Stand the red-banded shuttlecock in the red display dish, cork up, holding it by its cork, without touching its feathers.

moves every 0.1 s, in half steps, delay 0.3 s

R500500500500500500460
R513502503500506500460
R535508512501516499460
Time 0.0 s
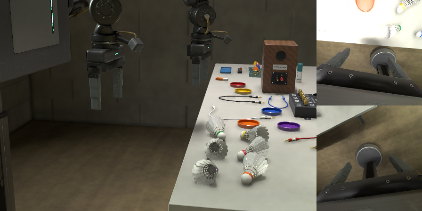C515 R473569508500600500469500405110e464471454 L538580618500600500469500405110e504472655

R552512520503540497460
R564514525504572496471
R564514522505594494500
R555512519507604493500
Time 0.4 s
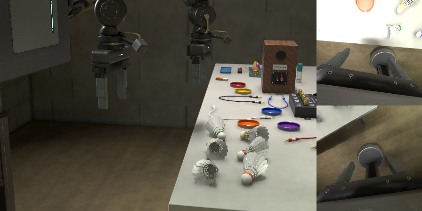C515 R478570509501600500461501408082e465472455 L538580618500600500469500405110e504472655

R549510517508606494500
R546510517511604494500e512520511
R545512516511604494500
R545512516512606495500
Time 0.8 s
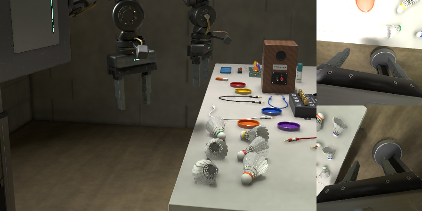C515 R491573514506600503409506460060e470479459 L538580618500600500469500405110e504472655

R546512517514606496500
R546512517517606496500
R545510516518604498500
R543510514520604499500
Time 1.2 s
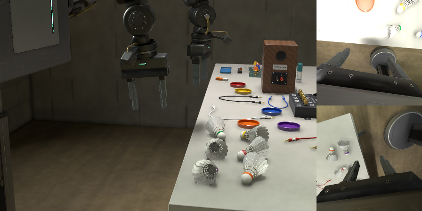C515 R500575518512599504406509534060e473484461 L538580618500600500469500405110e504472655

R545512516521604497500
R545514516521602497500e511530512
R545512516523602499500
R545512516526602501500
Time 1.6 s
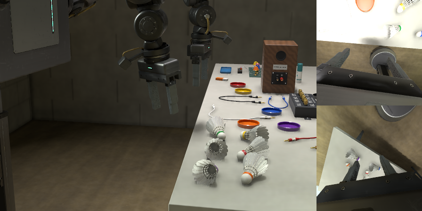C515 R510578521517598507455501589060e475492463 L538580618500600500469500405110e504472655

R544512517528602501500
R543514514528600501500
R543514514528600501500
R545514516530602502500
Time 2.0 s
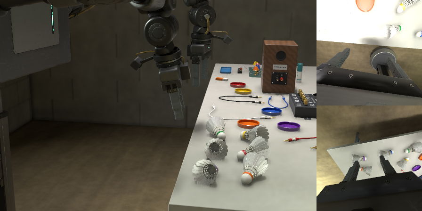C515 R519580524523597510526484595060e477499465 L538580618500600500469500405110e504472655

R544514517533600502500
R544516517534600504500
R543516514536600505500e505536515
R543516514537598506500
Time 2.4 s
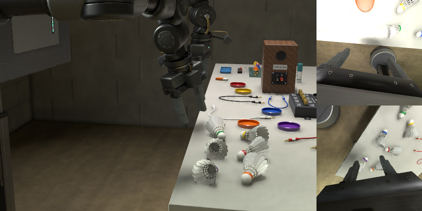C515 R527583527528595511577471557060e479505467 L538580618500600500469500405110e504472655

R543516514539598505500
R542518516540598506500
R545520516542598507500
R546522517542594507500
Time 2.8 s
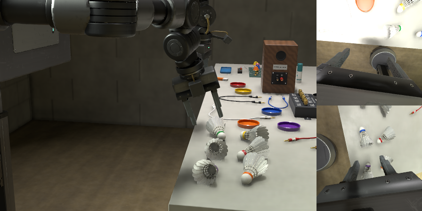C515 R537587531534593514592470477060e480516472 L538580618500600500469500405110e504472655

R553530518539586505500
R561536522534574504500
R555538519523548504500
R542532516511522502500
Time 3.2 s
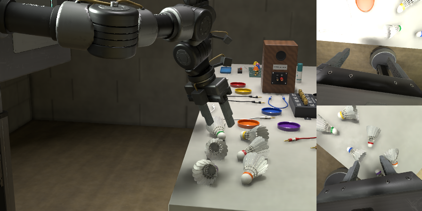C515 R546591534538591516562487423060e480523476 L538580618500600500469500405110e504472655

R525520508
R510508504
hold
hold
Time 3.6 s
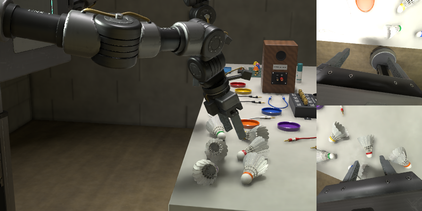C515 R556599538540590516537501407060e480530488 L538580618500600500469500405110e504472655

hold
R503518503499502499482
R507538507
R512556508500502500500
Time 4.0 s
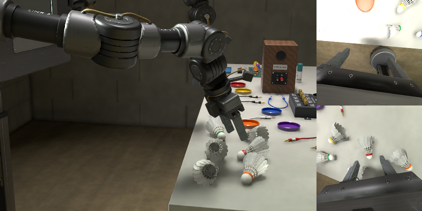C515 R557599537541590516537500407060e480530488 L538580618500600500469500405110e504472655

R514562505500504500500
R512558505
R509544505
R506528502
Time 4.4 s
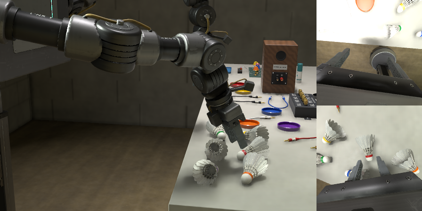C515 R559609539541590515535500406042e479535495 L538580618500600500469500405110e504472655

R504518501
R503508500
hold
hold
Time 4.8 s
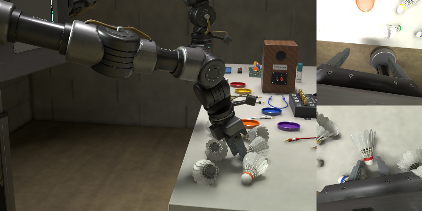C515 R560616539542590515535500406042e478537501 L538580618500600500469500405110e504472655

R500500500500500500481
hold
hold
hold
hold
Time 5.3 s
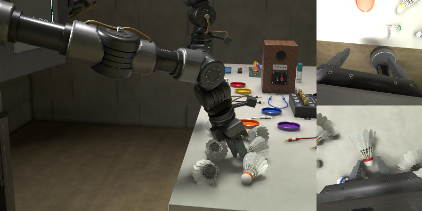C515 R560616539542590515535500406038e478537503 L538580618500600500469500405110e504472655

hold
R499478499
R500454500
R501422499
R499404501e514442467
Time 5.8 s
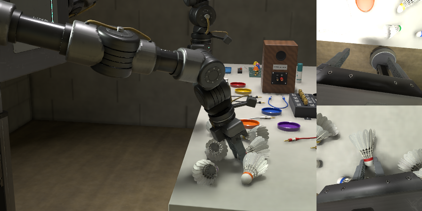C515 R560615540542590515535500406025e478537502 L538580618500600500469500405110e504472655

R499402499
R499418499500500500500
R499452499
R500482500
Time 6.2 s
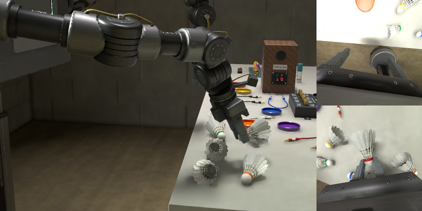C515 R560598540542589515535499406025e481527495 L538580618500600500469500405110e504472655

hold
hold
hold
B501500501
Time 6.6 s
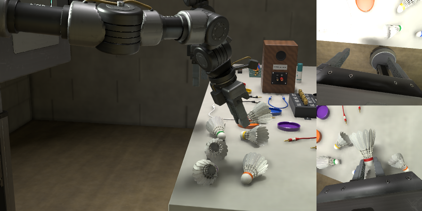C515 R560591539542590515534499406025e481524494 L538580618500600500469500405110e504472655

B503500506
B506500513
B509500520
B512500526
R500500503 L500500503 B516500533
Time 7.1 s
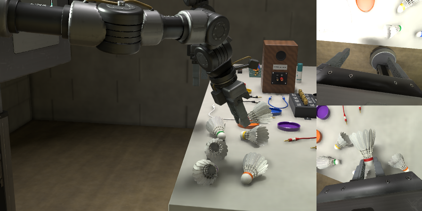C515 R561591541542589516536500407025e484524495 L538579619500600500470500405110e504472657

B519501539
R500500503 B522501545
B524501550
L499500501 B527501556
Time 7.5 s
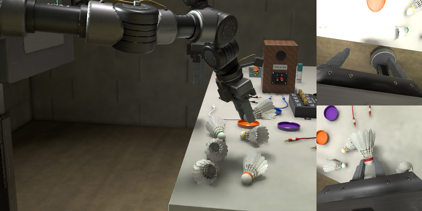C515 R567591551541589518542500409025e492524500 L538580628500600500476500403110e501472662

B529502562
B531502566
R500500503 B534502570
R500500503 B536502572
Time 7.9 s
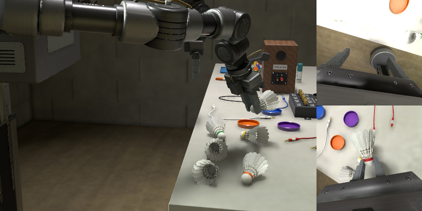C515 R577591578537589525556500417025e514524518 L535579649500600500493500400110e492472679

R500500500500498500500 B538503577
R500500500 L499500501 B539503581
B539503582
R497498503 B540503583
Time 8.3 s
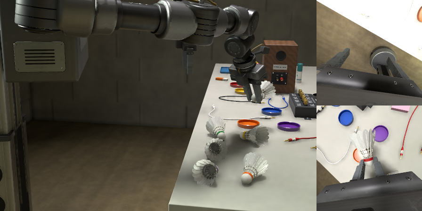C515 R582591609532590531570500429025e529524535 L529579671500600500511500401110e483472691

B541503585
B542504587
B542504587
B542504585
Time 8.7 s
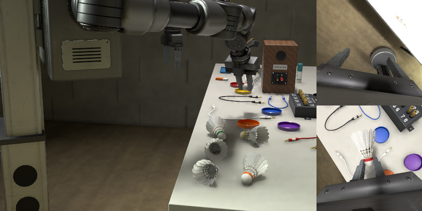C515 R581592651523590538586500449025e547523566 L514580698500600500535500406110e464472706

B542504585
B541503583
B540503581
B539503580
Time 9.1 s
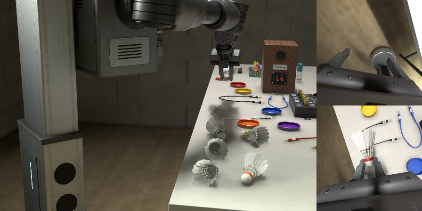C515 R566592698511590543597500476025e559523612 L489580724500600500561500420110e436472718

B538503580
B536503574
B534503570
B532503566
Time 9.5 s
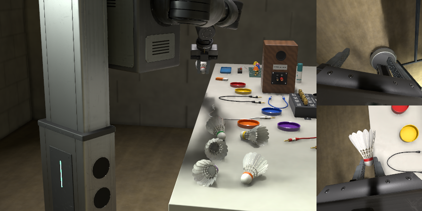C515 R544591733500590545600500500025e558523648 L463579739500600500578500437110e413472721

R503498497 L501498499 B530502560
B528502555
L503500500 B525502551
B522502546
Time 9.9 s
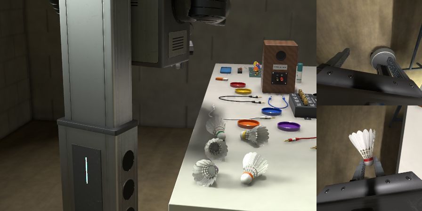C515 R518592759491590543598500521025e550523677 L437580747500600500589500455110e393472719

B519502540
B516502533
R503498497 B513501528
L504498498 B511501522
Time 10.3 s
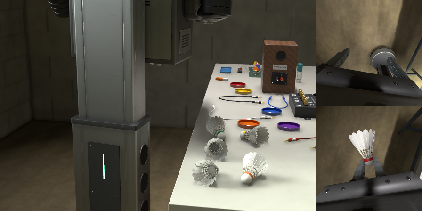C515 R498592773485590542594500535025e542523695 L419580750500600500595500469110e381472716

B507501516
R503500500 L503498500 B504501510
hold
hold
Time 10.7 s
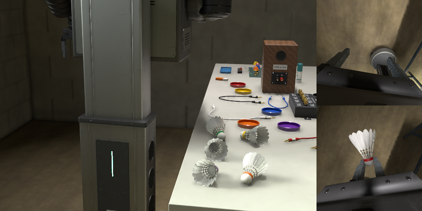C515 R487591778482590541591499541025e538524703 L411580751500600500597500475110e376472714

hold
R500498500500502500500
R500500500
hold
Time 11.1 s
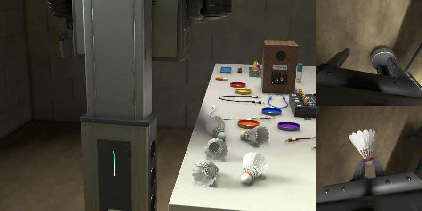C515 R486592780481590540590500543025e537524705 L409580751500600500597500477110e375472714

hold
hold
R521492500503496497500 B500500500
R544484502506492490500
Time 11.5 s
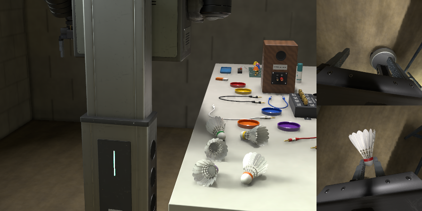C515 R485592780482590540591499542025e537524705 L409580750500600500597500477110e374472714

R568480502515478471500
R580480504521466452500
R581482505522458439500
R575484505522456434500
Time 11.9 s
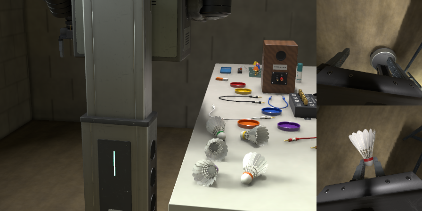C515 R489590780483589542589496545025e541523705 L408580750500600500597500477110e374472714

R572488503516458431500
R574488504513460428500
R574488504508462427500e489468503
R575488503504464426500
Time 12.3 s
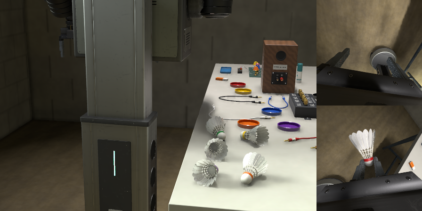C515 R507586781508583555559452564025e550516706 L409580750500600500597500477110e374472714

R574488501500468425500
R572490500496470424500
R571490502493474424500
R574490501488478423500
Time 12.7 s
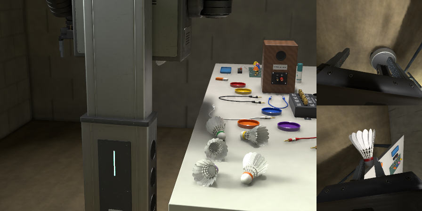C515 R522584782531570565508430571025e547511706 L409580750500600500597500477110e374472714

R574490501486482423500
R572492500481486422500
R572492500478490422500e473546497
R575494497476494425500e486558495
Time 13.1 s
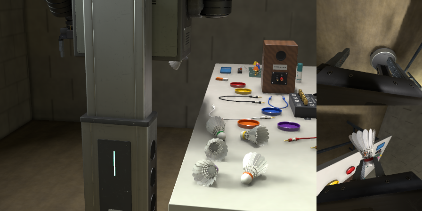C515 R537581782552551568459444572025e541512706 L409580750500600500597500477110e374472714

R582498498478496438500e508548497
R584500499486498455500e528534498
R569504497493500478500e541522499
R548508497497502492500e543516500
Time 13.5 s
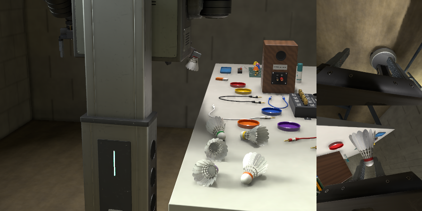C515 R553580782569528567434486574025e539521705 L409580750500600500597500477110e374472714

R523504499
hold
hold
R500500500
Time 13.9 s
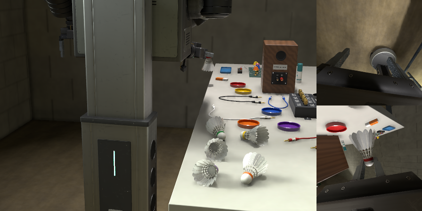C515 R565581782573521565433500575025e546525705 L409579750500600500597500477110e374472714

hold
R513502498
R534504495
R560508492
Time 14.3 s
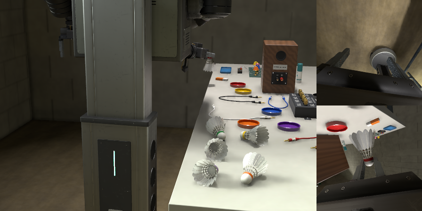C515 R565581782573521565433500575025e546525705 L409580750500600500597500477110e374472714

R586512491
R604518488e598500489
R608524487503498500500e615510479
R596532489e603518474
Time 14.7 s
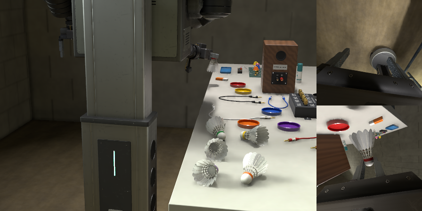C515 R571582781573521565433500575025e552524705 L408580750500600500597500477110e374472714

R576540490e567520476
R549544493e536522484
R524538497e519524488
R508526500e511518494
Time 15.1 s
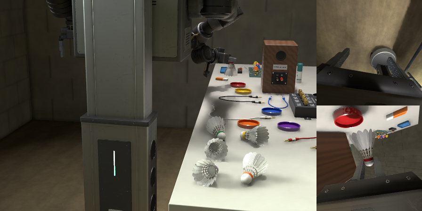C515 R594588779573520566433499574025e575527701 L409579750500600500597500477110e374472714

R501512499e507510495
hold
hold
hold
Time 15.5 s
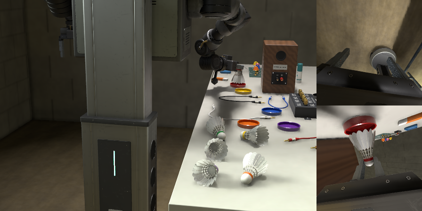C515 R599595778573520566433499574025e578531699 L409580750500600500597500477110e374472714

R499502501
R499506501497502500500
R499508499
R499508499
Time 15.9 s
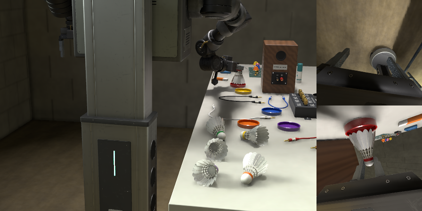C515 R599595778572520566433499574025e578531699 L409580750500600500597500477110e374472714

R500510500
R500512500
R499510499
R499506499
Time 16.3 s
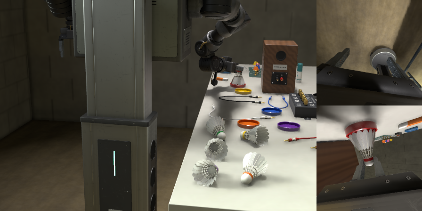C515 R599596778573521565433500575025e577532699 L409580750500600500597500477110e374472714

hold
R500502500
hold
hold
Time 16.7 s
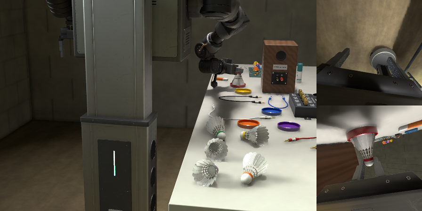C515 R599598778573521565433500575025e576533699 L409580750500600500597500477110e374472714

R500502500500500500513
hold
hold
hold
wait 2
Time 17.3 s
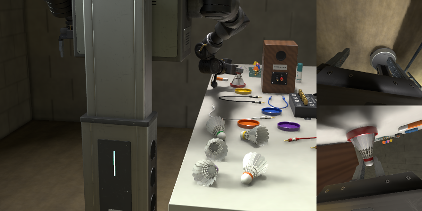C515 R599599778573521565433500575038e576533699 L409580750500600500597500477110e374472714

Re511502497
Re526510489
Re541516481
Re545520476
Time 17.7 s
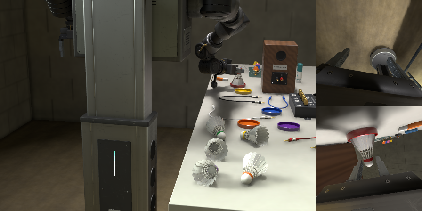C515 R599598778573521565433500575038e576533699 L409580750500600500597500477110e374472714

Re543518476
Re538518478
R500498500500498500522e533516478
R497492497e529508483
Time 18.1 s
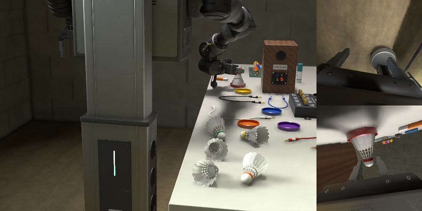C515 R599599778573521565434500575038e583536696 L409580750500600500597500477110e374472714

R495476493
R485460487
R475442477
R466432469
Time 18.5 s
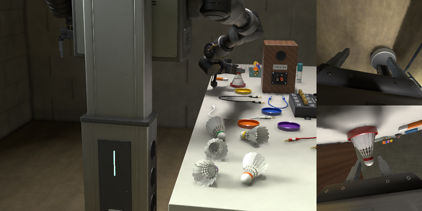C515 R598597777573522565433500574060e591539691 L409580750500600500597500477110e374472714

R461432465
R465444467
R473460473501502499500
R485478484
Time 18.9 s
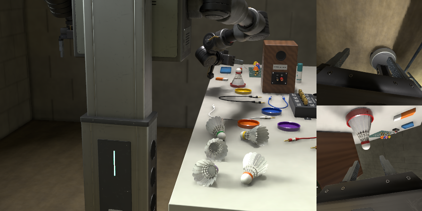C515 R592584772572522565433500574060e598540687 L409580750500600500597500477110e374472714

hold
hold
R500500500
hold
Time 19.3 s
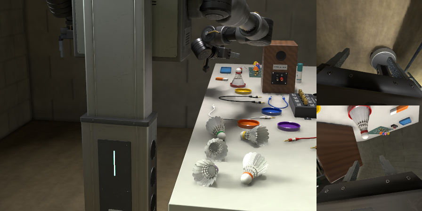C515 R588578768573521565433500575060e599544684 L409580750500600500597500477110e374472714

hold
hold
hold
hold
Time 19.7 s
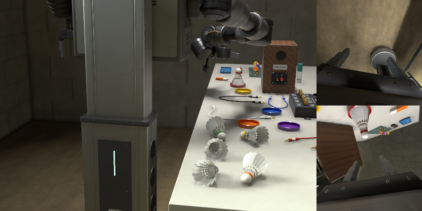C515 R588578768573521565434500575060e599544684 L409580750500600500597500477110e374472714

hold
hold
hold
hold
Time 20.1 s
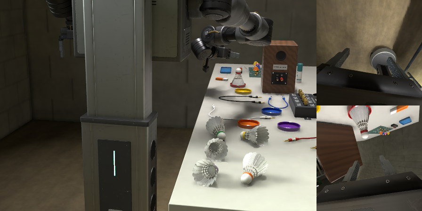C515 R588578768573521565434500575060e599544684 L409580750500600500597500477110e374472714

done
